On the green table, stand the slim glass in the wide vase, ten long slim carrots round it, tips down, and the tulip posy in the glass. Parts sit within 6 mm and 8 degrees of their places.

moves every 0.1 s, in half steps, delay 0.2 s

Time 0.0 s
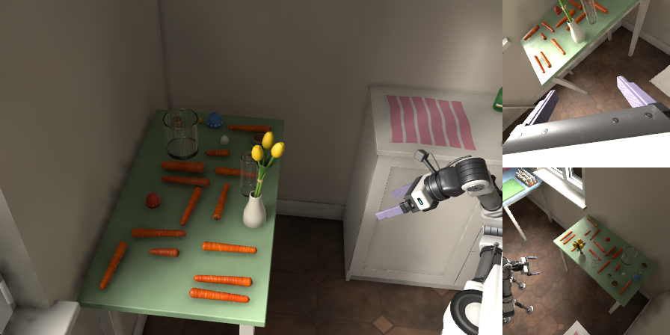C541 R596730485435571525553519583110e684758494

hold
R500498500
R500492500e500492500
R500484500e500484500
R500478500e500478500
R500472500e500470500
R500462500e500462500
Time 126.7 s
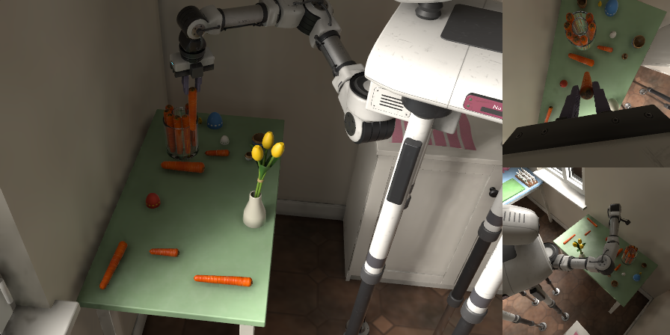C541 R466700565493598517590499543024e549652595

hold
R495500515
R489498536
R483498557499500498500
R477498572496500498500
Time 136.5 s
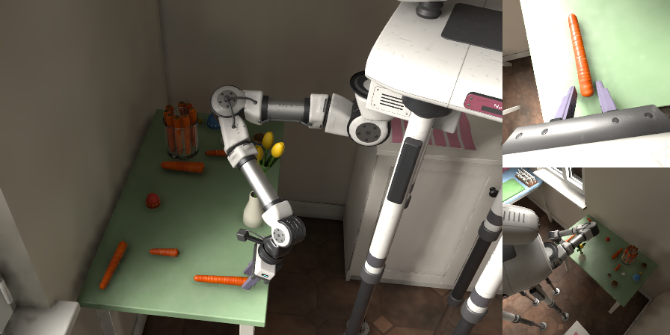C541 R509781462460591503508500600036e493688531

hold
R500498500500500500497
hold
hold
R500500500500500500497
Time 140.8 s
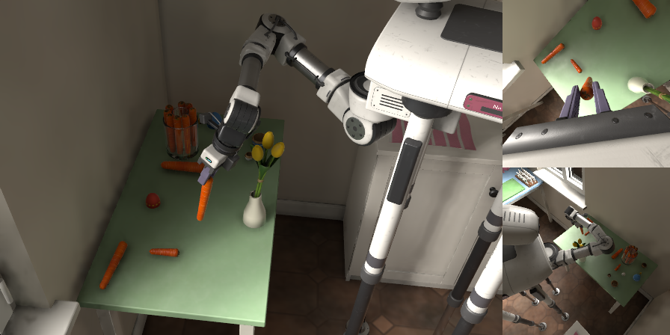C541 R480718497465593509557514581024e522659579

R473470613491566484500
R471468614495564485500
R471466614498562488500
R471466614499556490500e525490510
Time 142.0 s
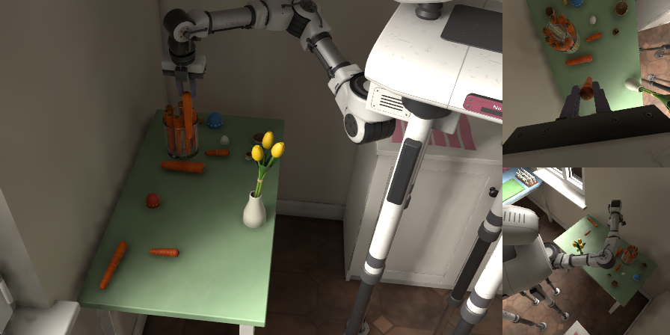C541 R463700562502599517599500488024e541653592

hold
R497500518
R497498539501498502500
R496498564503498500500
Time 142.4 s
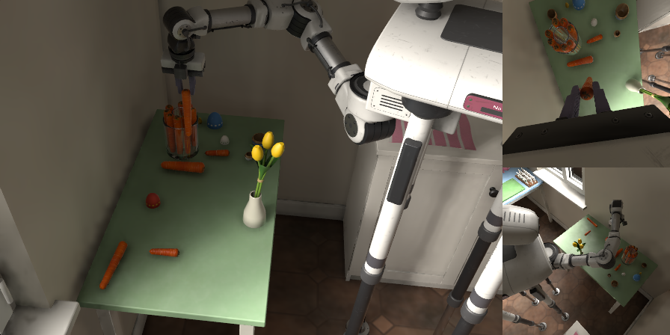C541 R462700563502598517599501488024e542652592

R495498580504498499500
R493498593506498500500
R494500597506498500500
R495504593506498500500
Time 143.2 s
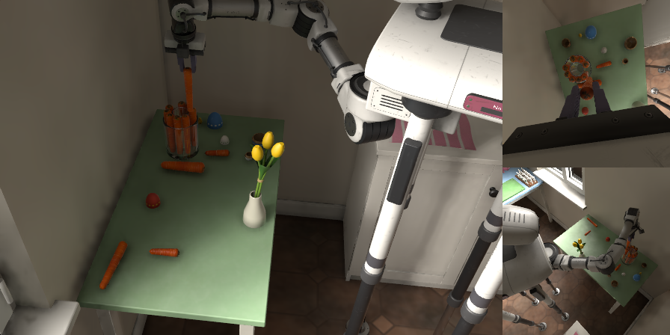C541 R460701595501597522600501491024e547655595

R500554506
R500570500500498500500
R502582499
R500582500
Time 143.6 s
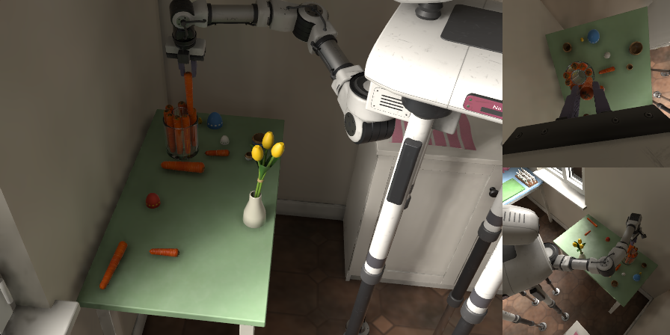C541 R459710600501597523600501492024e548659597

R500574500e498542510
R499556498
R500540497
R500524497
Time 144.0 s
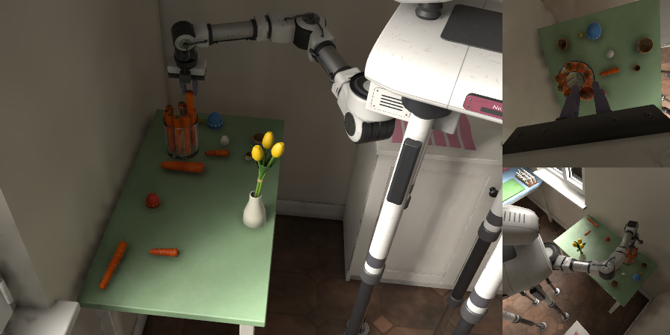C541 R459727599500597523600501492024e548668600

R500516500
R501514502
R501514502
R500514500
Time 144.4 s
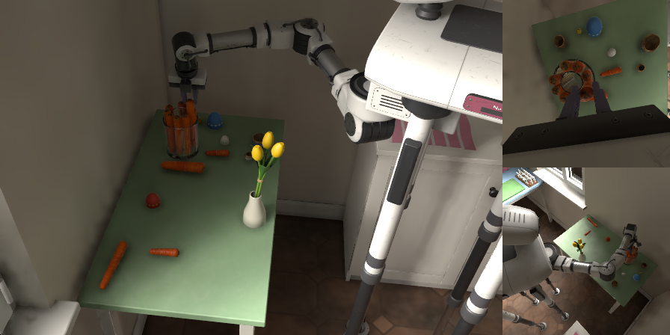C541 R459733599500597523600502492024e548671600

R499514498
R499514498
R500514500
R500514500
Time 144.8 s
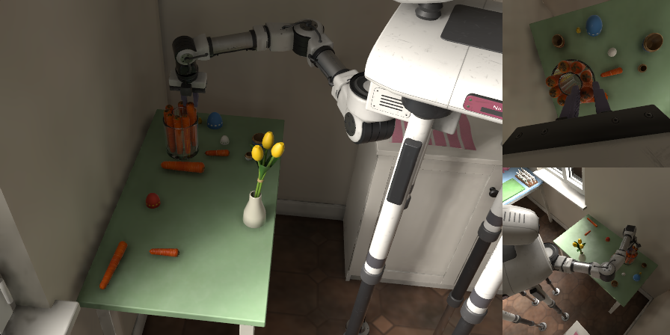C541 R459737599500597523600501492024e547673600

R500514500
R500514500
R501514502
R500514500
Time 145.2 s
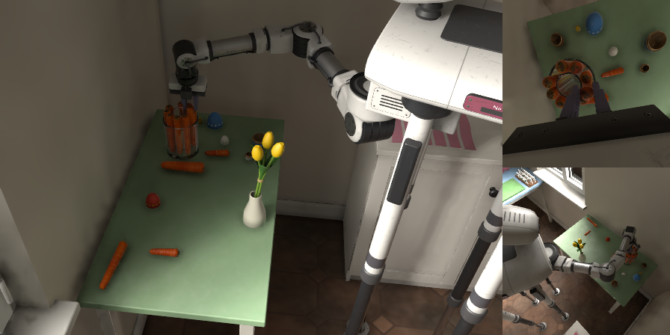C541 R459740599500597523600502492024e547674601

R500514500500500500510
R500508500500500500507
R500502500
hold
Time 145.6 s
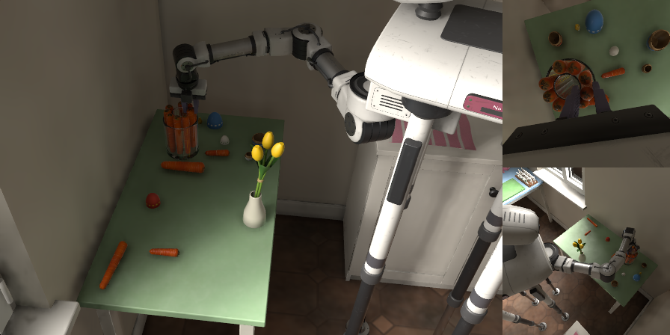C541 R459743599500597523600501492024e547676601

hold
hold
hold
hold
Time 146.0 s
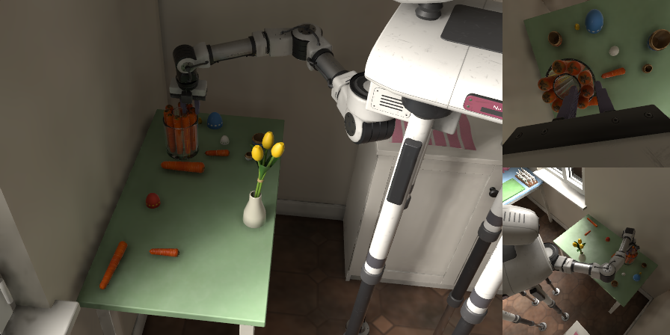C541 R459743599500597523600502492031e547676601

hold
Re498468494
Re494438487
R498496501e490426479
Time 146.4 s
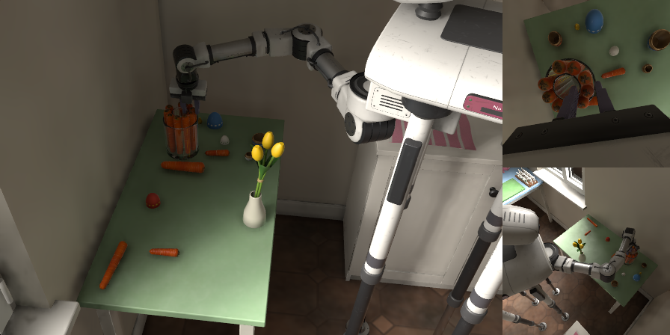C541 R459743599500597522600501492031e547676601

Re486428475
R497496500501500502500e485430470
Re486434468
R499498498e482438463
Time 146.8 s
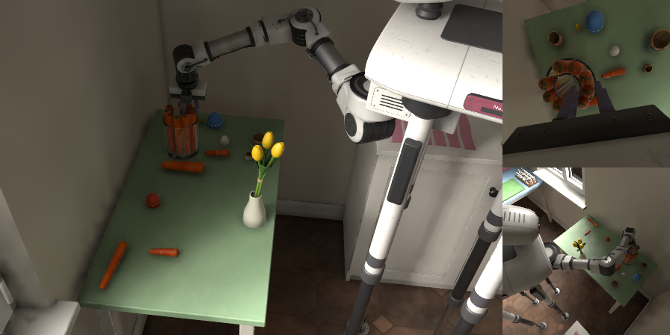C541 R459743599501597523600501492031e545662597

Re480442462
R498496501e484458469
Re493482485
hold
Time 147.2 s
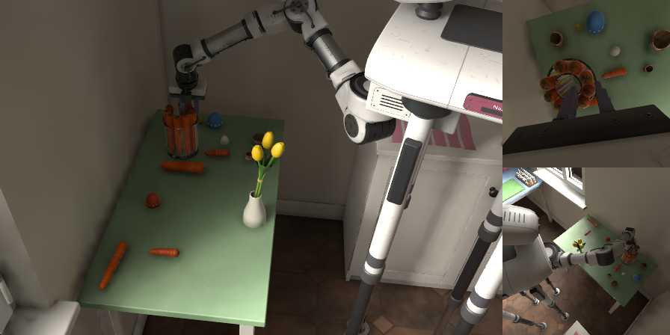C541 R459743599500597523600501492031e541648589

hold
hold
R498482494e507500505
R494466484e512502508
R487466454e503516510
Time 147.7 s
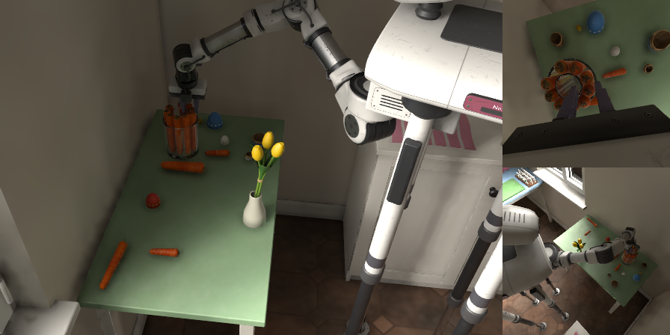C541 R459743599501597523600501492031e540646587

R478478424500500500505e488534510
R469498403e469556510
R465512394e456560501
R462522388e442544481
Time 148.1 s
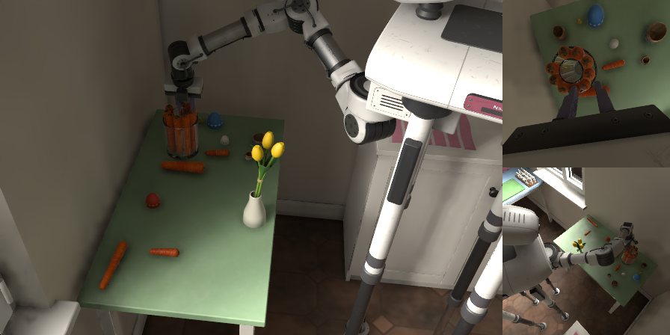C541 R456736590500597523600502492031e540649589

R462524388
R462526388
R462528391501502502500
R462526391504504505500
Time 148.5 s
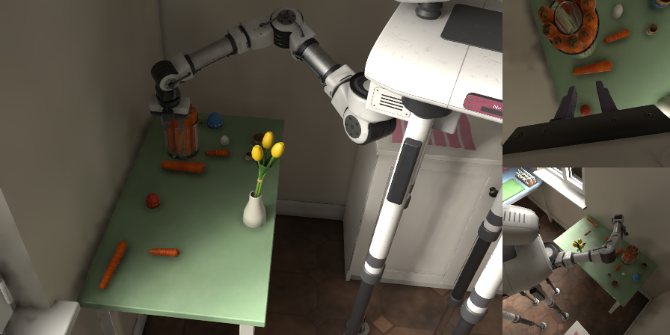C541 R448740566500597524600502492036e529659586

R462526391505504506500
R462526391505504506500
R462526393506506508500
R462526393505506509500
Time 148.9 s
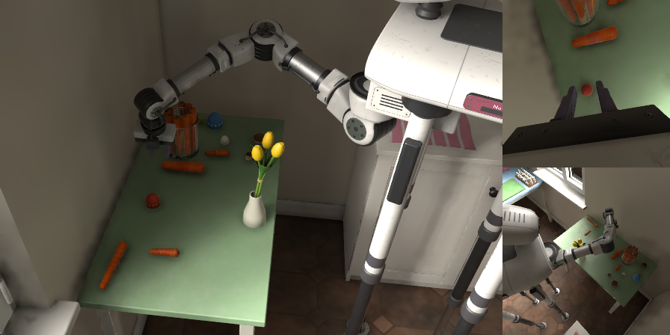C541 R441746543499597526599504490036e514662573

R460526392505506509500
R460528392506506510500
R460534392506506510500
R463542395505506509500
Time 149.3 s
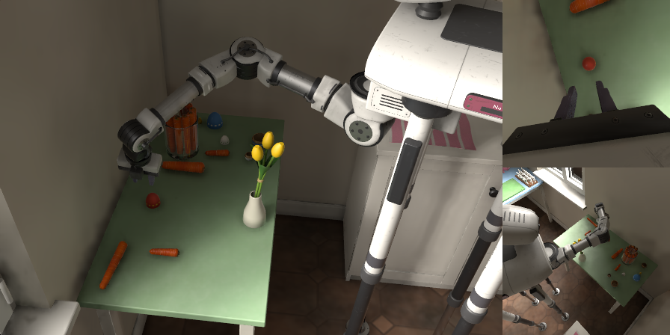C541 R432751520495595531598510486036e502668556

R465552404506504508500
R474562423505504506500
R480566443
R488558471500500503500
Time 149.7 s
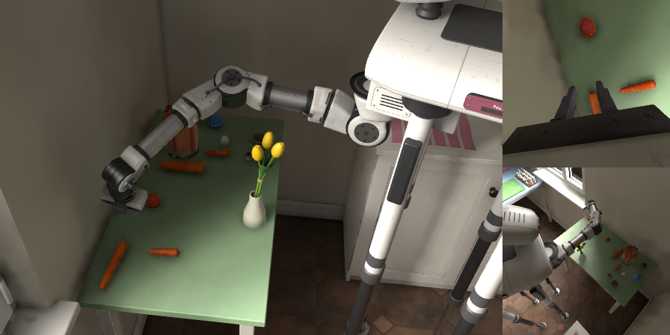C541 R425761497491593536597517482036e494677533

R495544488500500503500
R499524498
hold
hold
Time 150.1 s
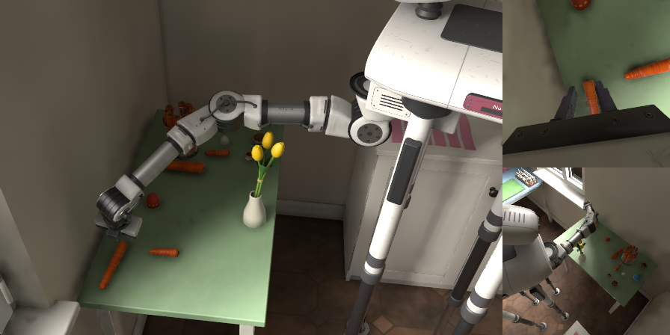C541 R422773489489592537596519481036e492687523

R500500500
R498502501
R497514505
R495528510
R495538512
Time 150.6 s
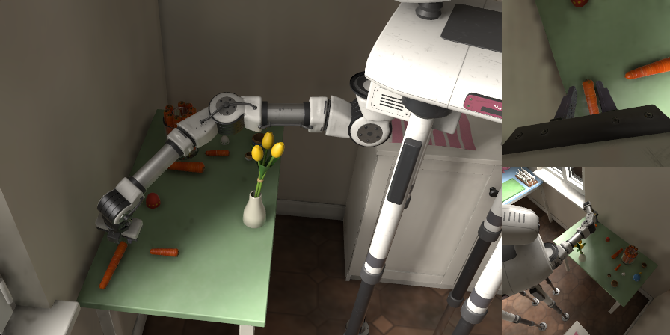C541 R422774489489592537596519481036e492687522

R495538512
R497534508
R498526501498498501497
R500516500
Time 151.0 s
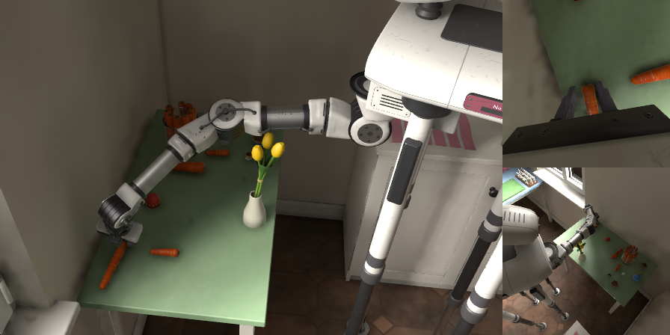C541 R421781491489592537596519481036e492692522

R500506500500500500500
R498502501500500500496
hold
R498500501501500502497
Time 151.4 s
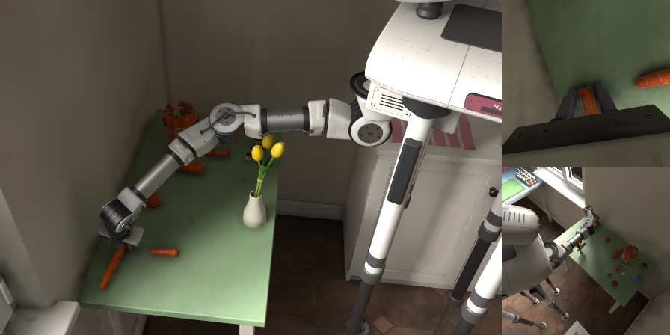C541 R421785492489593536596519481033e492694521

hold
R500500500500500500497
hold
R500500500500500500497
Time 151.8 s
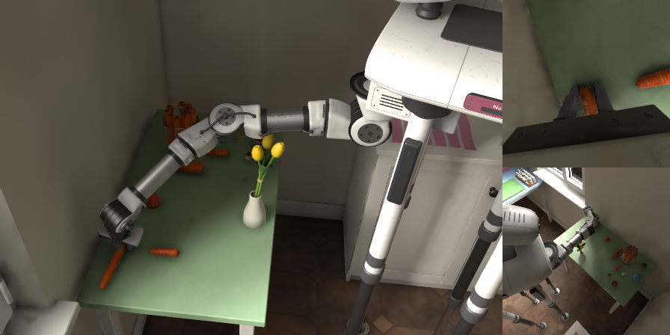C541 R421785492488592537596519482029e492694521

hold
hold
R502496499
R503480497497500500500
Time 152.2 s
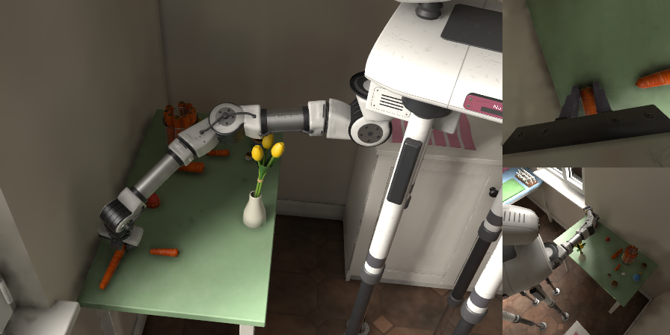C541 R421785492489592537596519482025e492694521

R508460494496500501496
R511440485488498502509
R512426474480496504500
R509422464473494505500
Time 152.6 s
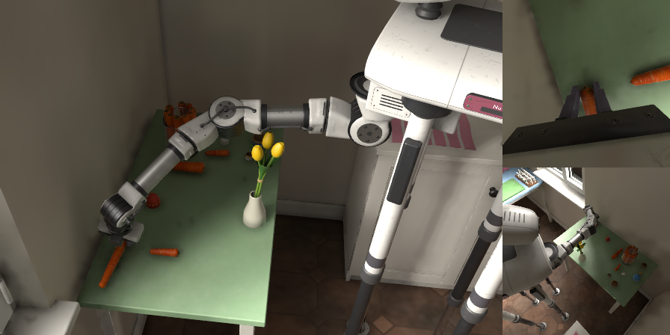C541 R422779491488593534596519481025e492691524

R505424451464492507500
R502432441456490506500
R500442435451490507500
R496458440455492509500
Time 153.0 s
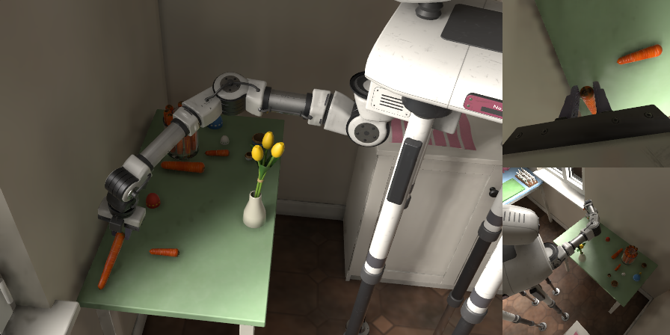C541 R423763482482598511596520482026e494680535

R497474453465492509500
R498490476480496504500
hold
R500500500
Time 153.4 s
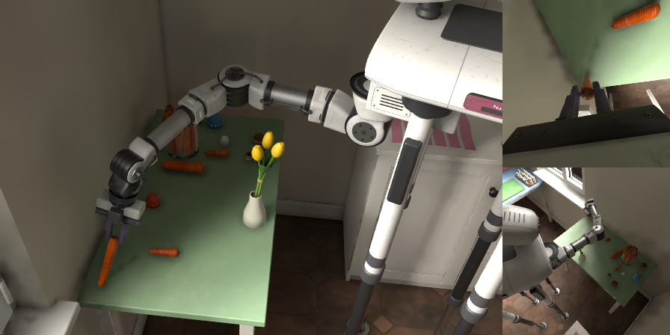C541 R423754470477596482596520482025e496680545

hold
R500500500500500500504
R500498500
R500492500
R500478500
R500460503500498500500
